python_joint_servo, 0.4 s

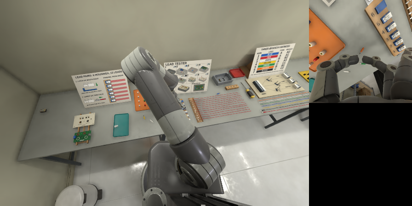R joints -41 60 -40 111 49 42 72, 538 44 109, -3 -6 -100, -52 -85 7, 7, tips 0 -16 157, 30 122 159, 0 14 160, -30 123 159. Torso joints 912. Base. Camera 9 157 986, 53 0 -85, 1 -100 0
arm.servo_j([-0.713, 1.041, -0.705, 1.933, 0.863, 0.741, 1.251])
arm.gripper.move(0.007)
arm.move_thumb(0.000, -0.016, 0.157)
arm.move_index(0.030, 0.122, 0.159)
arm.move_middle(0.000, 0.014, 0.160)
arm.move_ring(-0.030, 0.123, 0.159)
torso.move(0.912)
base.move(0.000, 0.000, 0.000)

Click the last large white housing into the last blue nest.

arm.servo_j([-0.865, 0.949, -0.566, 1.997, 0.779, 0.566, 0.987])
arm.gripper.move(0.008)
arm.move_thumb(0.000, -0.017, 0.158)
arm.move_index(0.030, 0.125, 0.156)
arm.move_ring(-0.030, 0.126, 0.156)
